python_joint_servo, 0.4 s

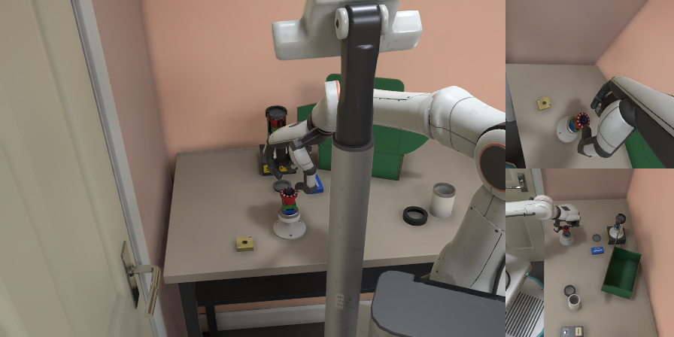R joints -48 -18 126 3 42 -33, 329 372 137, 0 0 -100, 48 88 0, 30, tips 23 31 156, 23 102 158, 9 61 105, -14 57 94, -30 55 84. Torso joints 435. Base. Camera -612 58 854, 76 33 -56, 36 -93 -5
arm.servo_j([-0.831, -0.309, 2.207, 0.055, 0.726, -0.581])
arm.gripper.move(0.030)
arm.move_thumb(0.023, 0.031, 0.156)
arm.move_index(0.023, 0.102, 0.158)
arm.move_middle(0.009, 0.061, 0.105)
arm.move_ring(-0.014, 0.057, 0.094)
arm.move_little(-0.030, 0.055, 0.084)
torso.move(0.435)
base.move(0.000, 0.000, 0.000)

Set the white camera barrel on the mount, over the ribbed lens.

arm.gripper.move(0.097)
arm.move_thumb(0.023, -0.008, 0.177)
arm.move_index(0.030, 0.144, 0.178)
arm.move_middle(0.007, 0.113, 0.175)
